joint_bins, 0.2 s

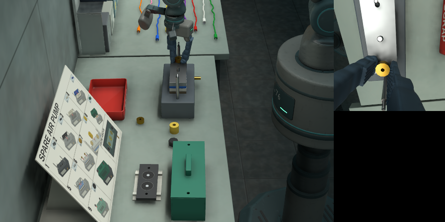R joints 26 31 115 0 34 105, 472 -216 134, 0 -1 -100, 76 -65 1, 24. Torso joints 264. Camera 965 1348 1146, -22 -77 -60, -95 30 -2

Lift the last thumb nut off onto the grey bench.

127 128 128 130 128 76 0 128
